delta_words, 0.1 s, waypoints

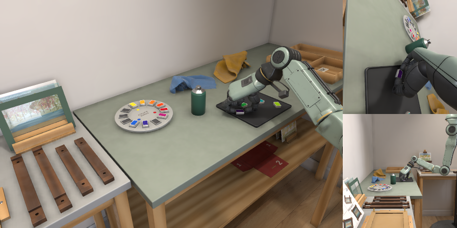R 236 522 837, 8 94 32, -99 4 12, 18, tips 22 30 129, 23 81 131, 8 53 89, -13 49 80. Base. Camera 530, -2 53 85, 100 5 0

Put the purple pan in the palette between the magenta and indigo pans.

R up 1 close 4t500504500i501496500m500500500r500500500
